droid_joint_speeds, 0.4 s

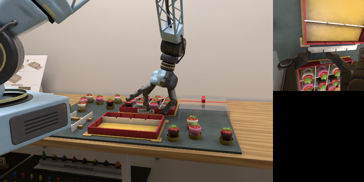R joints 38 47 36 103 -18 45 -106, 688 -73 59, -9 24 -97, -32 91 25, 47, tips 0 -36 176, 30 125 157, 0 34 178, -30 125 157. Torso joints 548. Camera -206 -567 353, 81 54 -21, 55 -83 -2

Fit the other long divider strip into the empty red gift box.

[-0.01, 0.03, -0.02, -0.01, -0.01, -0.03, 0.00, 0.69, 0.000, 0.000, 0.000, 0.000, 0.000, 0.000, 0.000, 0.000, 0.000, 0.000, 0.000, 0.000, 0.000]
